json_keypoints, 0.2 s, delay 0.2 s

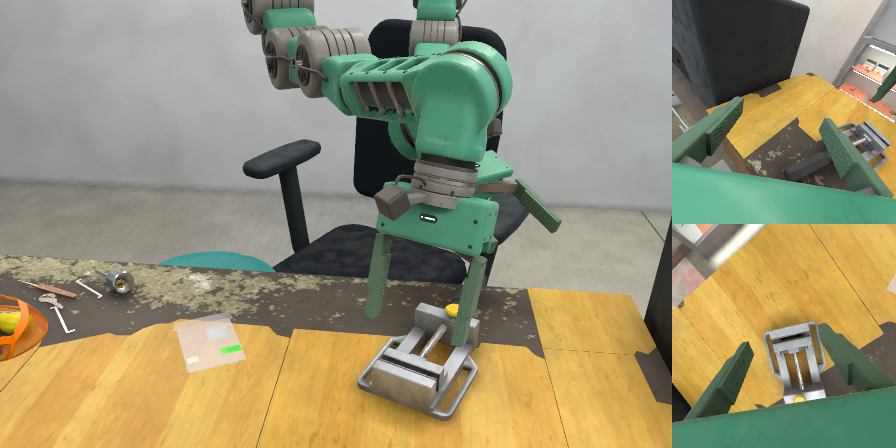R 660 -562 105, 11 -33 -94, -95 -31 0, 88. L 621 -311 110, 93 -19 -32, -21 -98 0, 104. Base. Camera 1013 -985 496, -67 59 -45, 66 75 0
{"right": {"points": [647.8, -522.5, 217.6, 711.7, -544.7, 104.8, 609.2, -578.5, 105.0]}, "left": {"points": [509.7, -287.7, 148.0, 608.2, -371.7, 109.5, 633.8, -250.4, 110.0]}, "base": [0.0, 0.0, 0.000]}

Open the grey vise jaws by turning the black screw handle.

{"right": {"points": [647.7, -522.4, 191.4, 711.6, -544.6, 78.5, 609.0, -578.4, 78.8]}, "left": {"points": [509.5, -287.5, 121.3, 608.0, -371.5, 82.7, 633.7, -250.2, 83.3]}}
